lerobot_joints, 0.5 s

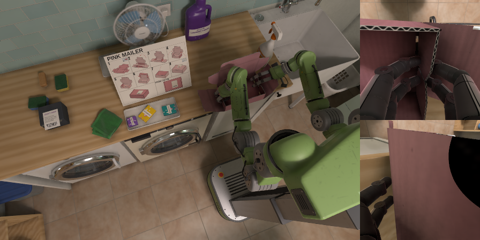R joints 8 -28 89 43 83 -121 -50, 504 -95 989, 14 64 -75, -7 77 64, 88, tips 18 -52 147, 18 52 147, -18 52 147, -18 -53 147. L joints -14 -14 69 55 46 -135 -29, 507 112 930, 8 6 -99, 4 100 7, 0, tips 18 9 146, 18 -5 145, -18 -5 145, -18 10 146. Torso joints 753. Base. Camera 64 549 2021, 34 -14 -93, -34 -94 2
{"right_j1.pos": 8.4, "right_j2.pos": -27.6, "right_j3.pos": 89.0, "right_j4.pos": 42.6, "right_j5.pos": 82.8, "right_j6.pos": -120.9, "right_j7.pos": -49.6, "right_grip.pos": 69, "right_thumb_x.pos": 18.3, "right_thumb_y.pos": -52.0, "right_thumb_z.pos": 146.6, "right_index_x.pos": 18.4, "right_index_y.pos": 51.5, "right_index_z.pos": 147.1, "right_middle_x.pos": -18.4, "right_middle_y.pos": 51.6, "right_middle_z.pos": 146.8, "right_ring_x.pos": -18.4, "right_ring_y.pos": -52.6, "right_ring_z.pos": 146.5, "left_j1.pos": -14.0, "left_j2.pos": -13.5, "left_j3.pos": 69.0, "left_j4.pos": 54.5, "left_j5.pos": 45.8, "left_j6.pos": -135.4, "left_j7.pos": -29.1, "left_grip.pos": 0, "left_thumb_x.pos": 18.5, "left_thumb_y.pos": 9.2, "left_thumb_z.pos": 145.5, "left_index_x.pos": 18.4, "left_index_y.pos": -4.8, "left_index_z.pos": 145.4, "left_middle_x.pos": -18.4, "left_middle_y.pos": -4.5, "left_middle_z.pos": 145.5, "left_ring_x.pos": -18.4, "left_ring_y.pos": 9.6, "left_ring_z.pos": 146.0, "t1.pos": 752.9, "forward.pos": 0.0, "left.pos": 0.0, "turn_left.pos": 0.0}

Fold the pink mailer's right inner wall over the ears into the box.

{"right_j1.pos": 11.1, "right_j2.pos": -27.3, "right_j3.pos": 88.0, "right_j4.pos": 41.7, "right_j5.pos": 88.0, "right_j6.pos": -121.2, "right_j7.pos": -53.0, "right_grip.pos": 70, "right_thumb_x.pos": 18.3, "right_thumb_y.pos": -52.6, "right_thumb_z.pos": 146.5, "right_index_x.pos": 18.4, "right_index_y.pos": 52.3, "right_index_z.pos": 147.0, "right_middle_x.pos": -18.4, "right_middle_y.pos": 52.3, "right_middle_z.pos": 146.8, "right_ring_x.pos": -18.4, "right_ring_y.pos": -52.9, "right_ring_z.pos": 146.6, "left_j1.pos": -14.0, "left_j2.pos": -13.3, "left_j3.pos": 68.2, "left_j4.pos": 54.4, "left_j5.pos": 45.4, "left_j6.pos": -134.7, "left_j7.pos": -29.3, "left_grip.pos": 0, "left_thumb_x.pos": 18.8, "left_thumb_y.pos": -2.2, "left_thumb_z.pos": 140.8, "left_index_x.pos": 16.4, "left_index_y.pos": 4.9, "left_index_z.pos": 142.3, "left_middle_x.pos": -20.4, "left_middle_y.pos": 5.6, "left_middle_z.pos": 141.1, "left_ring_x.pos": -20.4, "left_ring_y.pos": -4.0, "left_ring_z.pos": 140.2, "t1.pos": 752.5, "forward.pos": 0.0, "left.pos": 0.0, "turn_left.pos": 0.0}
